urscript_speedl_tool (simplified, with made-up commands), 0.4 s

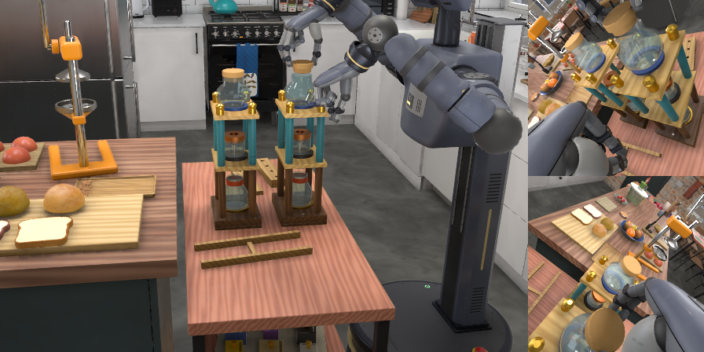R 94 285 1527, 0 100 -4, -98 -1 -20, 46, tips 15 14 124, 24 77 126, 6 73 125, -10 43 56, -22 42 51. L 158 378 1351, 0 100 0, 87 0 -50, 0, tips 13 -39 125, 18 -50 125, 6 -43 73, -10 -40 65, -21 -39 59. Base. Camera 699, 0 36 93, 100 0 0

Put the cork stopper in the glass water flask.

right: speedl(in_tool([-0.004, 0.001, 0.023, -0.01, 0.04, 0.00]), a=5)
right: rq_move(173)
right: set_thumb([0.002, 0.001, 0.000])
right: set_index([0.000, 0.000, 0.000])
right: set_middle([0.000, 0.003, 0.000])
right: set_ring([0.000, 0.000, 0.000])
right: set_little([0.000, 0.000, 0.000])
left: speedl(in_tool([0.000, 0.000, 0.000, 0.00, 0.00, 0.00]), a=5)
left: rq_move(255)
left: set_thumb([0.000, 0.000, 0.000])
left: set_index([0.000, 0.000, 0.000])
left: set_middle([0.000, 0.000, 0.000])
left: set_ring([0.000, 0.000, 0.000])
left: set_little([0.000, 0.000, 0.000])
set_base([0.000, 0.000, 0.000])
